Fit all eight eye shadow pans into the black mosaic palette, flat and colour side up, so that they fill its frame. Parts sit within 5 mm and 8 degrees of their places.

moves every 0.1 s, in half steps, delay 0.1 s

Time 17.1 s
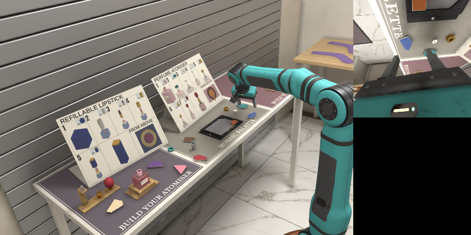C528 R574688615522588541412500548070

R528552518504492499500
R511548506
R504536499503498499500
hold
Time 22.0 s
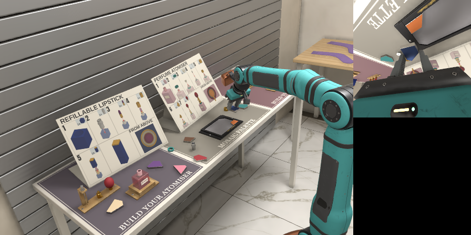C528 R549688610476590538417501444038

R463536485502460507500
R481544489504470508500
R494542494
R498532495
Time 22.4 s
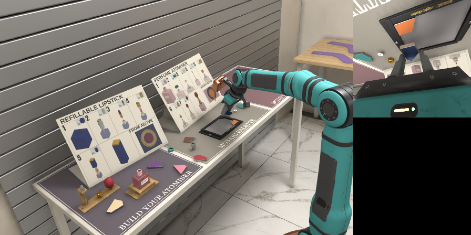C528 R542694608464588532433500426038

R499518497
hold
hold
hold
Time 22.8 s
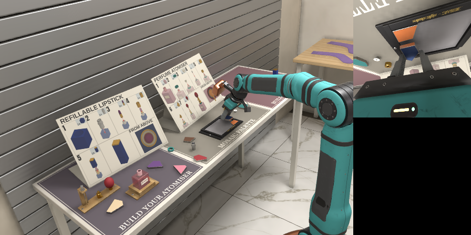C528 R542698608463588532434500425038

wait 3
R502500494500498500500
R502504494
R502508494
R501512496
R501510496
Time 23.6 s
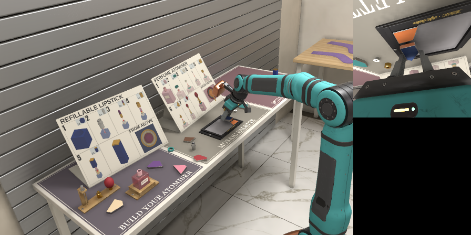C528 R542699607463588531435500424038

R503506499
R504502499
R506500500
R506498500
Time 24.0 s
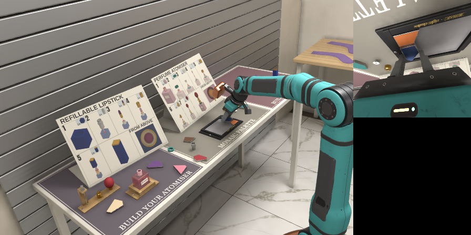C528 R543701608463588531435499424038

hold
hold
hold
R501496496501500498510
R501496496501500498508
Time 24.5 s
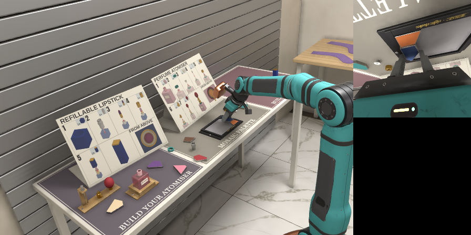C528 R543701608463588531435499424038

hold
hold
R501498498
hold
hold
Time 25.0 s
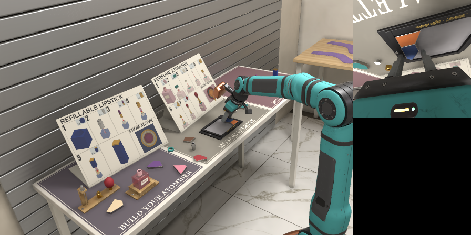C528 R543701608464588531434500424046

R501486498
R499474496
R491454488500498500500
R478444473501496498517
R451444447504492495500
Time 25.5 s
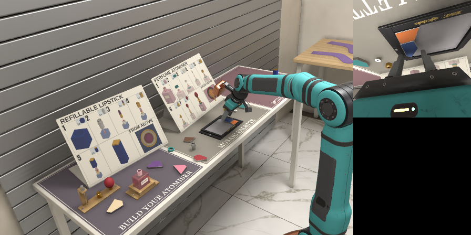C528 R542695606464588531435500424058

R425456423507488492522
R405468401510486491500
R397478394510484489500
R395484389512480491500
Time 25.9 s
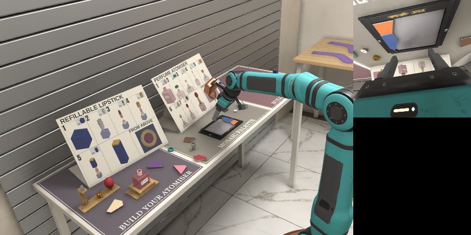C528 R529689594466588532440507420080

R393486388512478491500
R391488388508474494500
R388490389505474498500
R389492387501472503500
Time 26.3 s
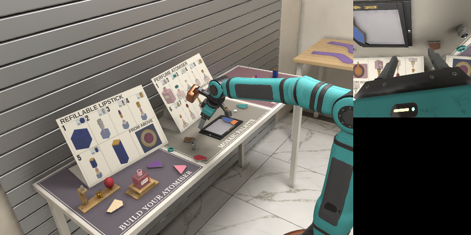C528 R509687574467588534452515413080

R390494385496470505500
R388496383492468506500
R388498385487468506500
R386500384484470509500
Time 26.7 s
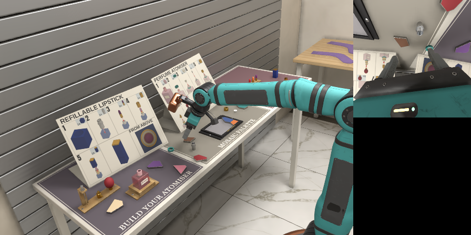C528 R489686554460588526468513406080

R388504385482472509500
R393508388484476509500
R400516399487478508500
R419534423490484505500
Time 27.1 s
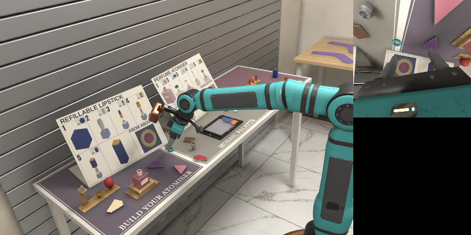C528 R470687535453588511483504401080

R441546450494490504500
R464546475497494503500
R484536490
R494520498
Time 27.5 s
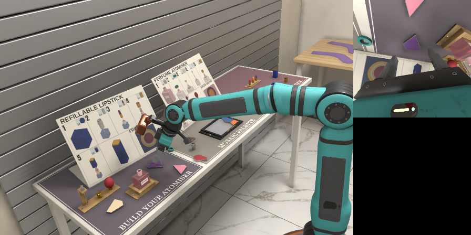C528 R459695526451587506490501401080

hold
hold
hold
hold
hold
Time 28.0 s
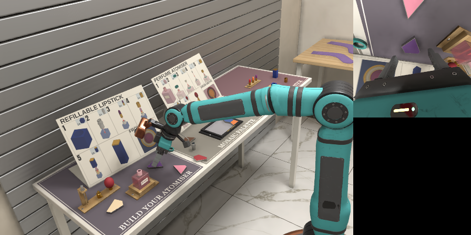C528 R459697526451587505490500401080

hold
hold
R502498501
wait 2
R495502502500500500485
R490508503500502500500
R486520504
R487526502
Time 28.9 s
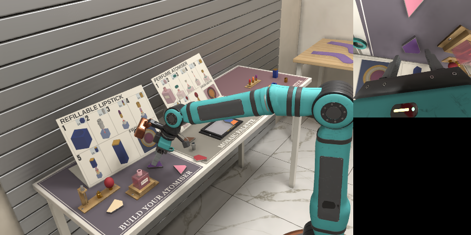C528 R458698527451587505489500401065

R491526501
R497520501
hold
hold
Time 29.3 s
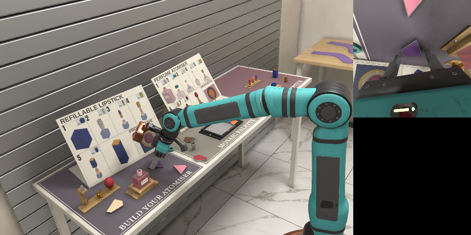C528 R456702527451587505489500401065

R503500499
R501500498500500500475
hold
hold
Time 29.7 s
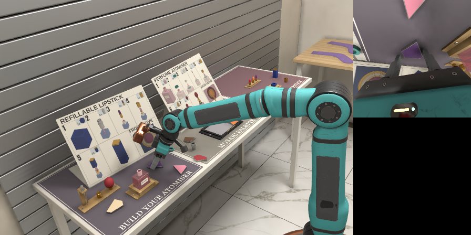C528 R456703527451587505489500401044

hold
hold
hold
R502496501500500500497
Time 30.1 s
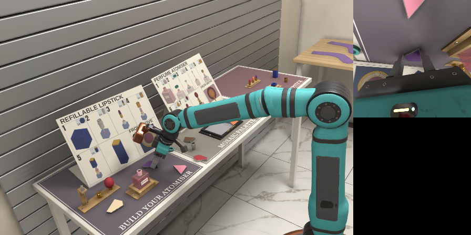C528 R456703527451587505489500401042

hold
hold
R503498499
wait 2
R500488500500498500539
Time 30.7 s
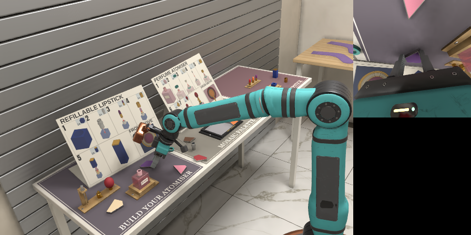C528 R456703527451587505489500401039

R498480499500494500500
R491472501500492500500
R482470502499490502500
R475474504499490502500
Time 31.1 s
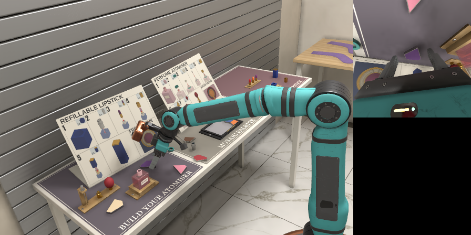C528 R454699527451587503493500400078

R475482506499490502500
R482488504
hold
hold
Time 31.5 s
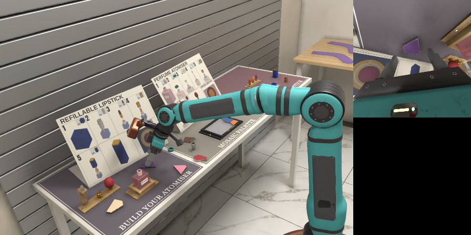C528 R451697528450587501498500400078

hold
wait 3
R494502500500500500485
R484506499
R475516500503500499500
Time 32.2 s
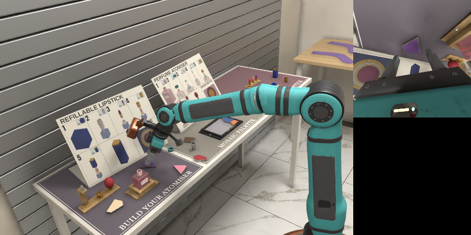C528 R449698528450587501498500400063

R473524499
R481526500
R491522501
R500512500
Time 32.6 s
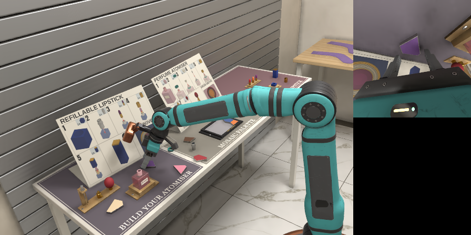C528 R445702528451587502498501400063

hold
hold
hold
R502498501500500500478
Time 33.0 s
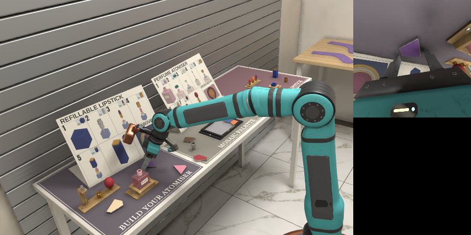C528 R445703528451587502498501400063

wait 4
R502496501500500500494
hold
hold
R503484499500500500492
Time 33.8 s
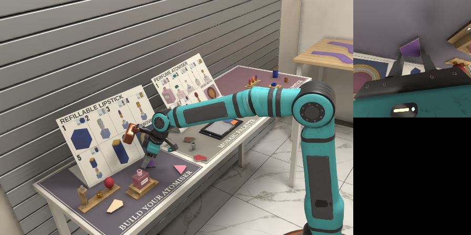C528 R445703529451587502498501400045

R504470501
R515452512499508497500
R531444526496518494500
R556450547494530492500
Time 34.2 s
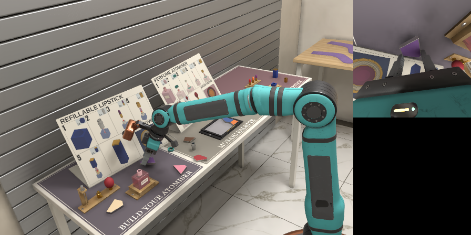C528 R448696530452588503493500400045

R574460566495540490500
R585472578497548490500
R588480582498554493500
R586486581496558499500
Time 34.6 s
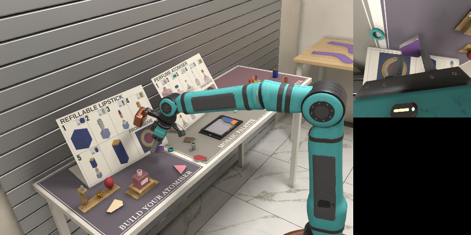C528 R461691543459590512467497406045

R584488576497560503500
R582488575495562509500
R579490572494562513500
R577490571490562516500
